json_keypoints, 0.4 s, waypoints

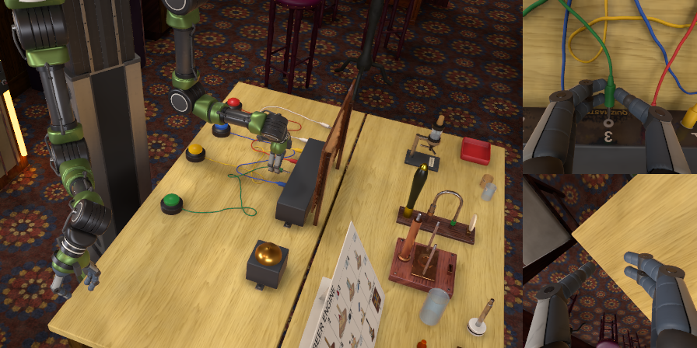R 502 -399 122, 0 0 -100, 0 100 0, 40, tips 0 -29 145, 12 28 147, -12 28 147. L 362 412 49, 0 0 -100, -46 89 0, 9, tips 0 13 144, 12 -13 146, -12 -12 146. Base. Camera 1408 -619 1277, -56 51 -65, 63 77 7
{"right": {"points": [501.7, -398.8, 241.9, 502.1, -428.6, 121.9, 502.2, -368.9, 121.9], "thumb": [0.0, -28.9, 145.5], "index": [11.5, 27.9, 146.7], "middle": [-11.5, 27.9, 146.7]}, "left": {"points": [361.5, 412.0, 168.9, 355.1, 424.4, 48.9, 368.2, 399.0, 48.9], "thumb": [0.0, 13.2, 143.9], "index": [11.5, -12.8, 146.1], "middle": [-11.5, -12.1, 146.1]}, "base": [0.0, 0.0, 0.000]}

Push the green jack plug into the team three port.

{"right": {"points": [501.8, -398.7, 241.8, 502.2, -428.7, 121.9, 502.3, -368.7, 121.8], "thumb": [0.0, -29.0, 145.0], "index": [11.5, 28.0, 146.2], "middle": [-11.5, 28.0, 146.2]}, "left": {"points": [378.1, 421.7, 169.0, 372.8, 430.0, 49.0, 382.3, 412.4, 49.0], "thumb": [0.0, -15.9, 126.9], "index": [11.5, 13.4, 133.0], "middle": [-11.5, 14.8, 132.1]}, "base": [0.1, 0.0, 0.000]}
